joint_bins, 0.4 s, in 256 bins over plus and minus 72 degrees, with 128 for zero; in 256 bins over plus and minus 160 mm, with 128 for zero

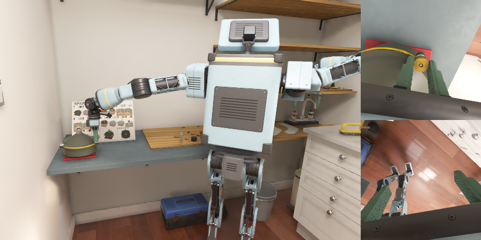R joints -20 116 29 126 108 -76 46, 326 -348 1117, 0 0 -100, 0 -100 0, 110. L joints 104 139 -117 48 100 -70 -143, -269 780 910, -1 0 -100, -78 -63 1, 23. Torso joints 519. Base. Camera -1239 -135 1359, 90 36 -25, 38 -93 3

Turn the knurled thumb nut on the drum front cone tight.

130 127 128 129 128 127 128 255 127 127 126 127 132 129 139 77 126 128 128 128
